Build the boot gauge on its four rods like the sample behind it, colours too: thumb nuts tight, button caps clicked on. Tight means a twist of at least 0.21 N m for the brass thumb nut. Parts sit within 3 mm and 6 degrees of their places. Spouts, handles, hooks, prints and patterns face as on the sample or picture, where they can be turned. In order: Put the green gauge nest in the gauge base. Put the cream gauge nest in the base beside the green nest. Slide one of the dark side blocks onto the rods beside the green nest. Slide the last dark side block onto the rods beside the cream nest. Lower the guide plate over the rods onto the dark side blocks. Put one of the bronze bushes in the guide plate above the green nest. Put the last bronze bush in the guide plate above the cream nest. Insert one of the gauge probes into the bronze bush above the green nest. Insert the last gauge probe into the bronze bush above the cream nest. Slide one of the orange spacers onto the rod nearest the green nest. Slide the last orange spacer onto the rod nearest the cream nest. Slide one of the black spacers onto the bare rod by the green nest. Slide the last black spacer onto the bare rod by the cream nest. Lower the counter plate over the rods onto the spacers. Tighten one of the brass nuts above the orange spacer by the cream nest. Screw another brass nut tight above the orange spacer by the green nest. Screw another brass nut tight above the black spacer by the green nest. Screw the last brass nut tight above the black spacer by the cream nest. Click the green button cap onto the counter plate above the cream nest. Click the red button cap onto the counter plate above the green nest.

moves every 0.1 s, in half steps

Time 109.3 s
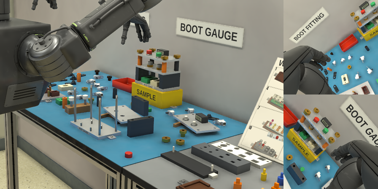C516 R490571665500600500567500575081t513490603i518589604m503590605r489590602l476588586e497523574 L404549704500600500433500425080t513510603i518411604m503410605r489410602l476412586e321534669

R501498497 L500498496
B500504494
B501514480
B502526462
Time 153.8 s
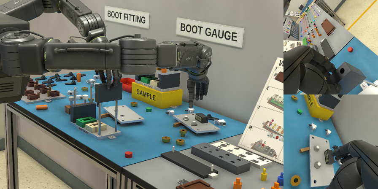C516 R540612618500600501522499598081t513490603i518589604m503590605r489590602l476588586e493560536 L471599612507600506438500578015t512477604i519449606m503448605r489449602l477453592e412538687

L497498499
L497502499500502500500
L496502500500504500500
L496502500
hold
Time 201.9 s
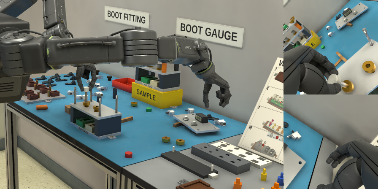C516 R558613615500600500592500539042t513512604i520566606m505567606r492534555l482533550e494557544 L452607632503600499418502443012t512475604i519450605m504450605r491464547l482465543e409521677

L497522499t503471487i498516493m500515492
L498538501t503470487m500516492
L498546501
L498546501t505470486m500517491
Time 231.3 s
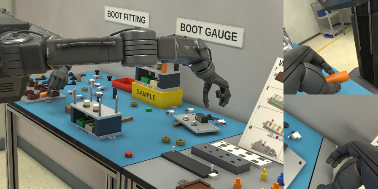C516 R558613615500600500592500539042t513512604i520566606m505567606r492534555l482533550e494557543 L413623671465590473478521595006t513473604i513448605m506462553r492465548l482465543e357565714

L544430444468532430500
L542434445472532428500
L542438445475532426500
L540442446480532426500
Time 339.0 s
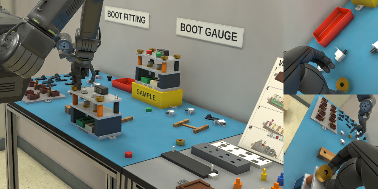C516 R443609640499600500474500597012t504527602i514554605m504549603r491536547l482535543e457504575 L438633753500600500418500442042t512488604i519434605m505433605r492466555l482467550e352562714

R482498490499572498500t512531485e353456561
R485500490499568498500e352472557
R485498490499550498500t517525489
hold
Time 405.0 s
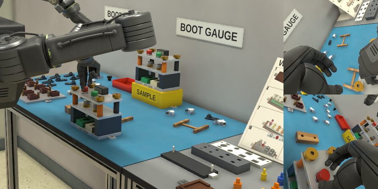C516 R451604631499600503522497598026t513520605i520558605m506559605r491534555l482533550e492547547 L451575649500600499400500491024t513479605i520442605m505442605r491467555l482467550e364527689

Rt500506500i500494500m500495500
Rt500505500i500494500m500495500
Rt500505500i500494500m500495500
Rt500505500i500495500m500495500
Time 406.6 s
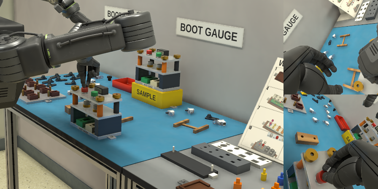C516 R451604631499600504522496598000t513535604i520548606m505546604r492534556l482533550e492547548 L451575649500600500400500491024t513479605i520442605m505442605r491467555l482467550e364527689

Rt499492502m500503502
Rt499491502
Rt499491502
Rt499490502
Rt499489503m500504503
Rt499492502i500499500m500503502
R500518496t500496501i500498499m500502501
R501508497t500494501i500501499m500504501
R501494497t500490502i500507500m500508502e497488499
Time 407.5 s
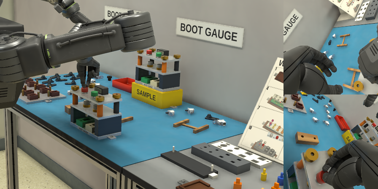C516 R451604631499600504522496598000t513534603i520547605m505546604r492534556l482533550e492547548 L450575649500600500400500491024t513479605i520442605m505442605r491467555l482467550e365528689

R501472497t500487502i500510501m500511502
R498444497t499486502i500509501m500511502
R496406498497500499500m500506500
R496380498495500499500t500498500i500501500m500501500
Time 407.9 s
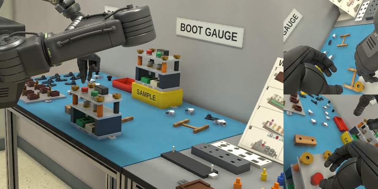C516 R451599631499600503522497598023t513522604i520557606m505557606r492534556l482533550e491542546 L451575649500600499400500491024t513479605i520442605m505442605r491467555l482467550e364527689

R497384499t500495500i500505500m500505500
R497408499t500490500i500510500m500510500e481450488
R499446498497500499500i500510500
R498474497
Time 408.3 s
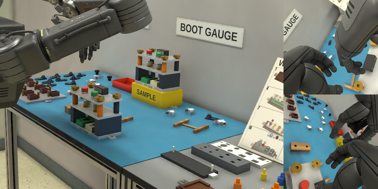C516 R451581631500600501522499598041t512513605i520566606m505566605r492534556l482533550e488533544 L451575649500600499400500491024t513479605i520442605m505442605r491467555l482467550e364527689

hold
hold
hold
R499500498
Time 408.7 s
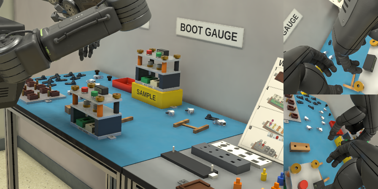C516 R451580631500600500522500598045t512511604i520568606m505568605r492534556l482533550e487532544 L451575649500600499400500491024t513479605i520442605m505442605r491467555l482467550e364527689

hold
hold
R501500497
hold
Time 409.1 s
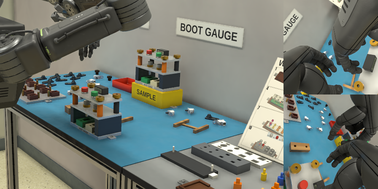C516 R451580631500600500522500598045t512510604i520568606m505568605r492534556l482533550e487532544 L451575649500600499400500491024t513479605i520442605m505442605r491467555l482467550e364527689

hold
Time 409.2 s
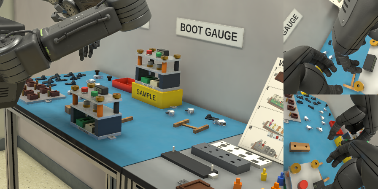C516 R451580631500600500522500598045t512510604i520568606m505568605r492534556l482533550e487532544 L451575649500600499400500491024t513479605i520442605m505442605r491467555l482467550e364527689

hold
hold
hold
hold
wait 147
done
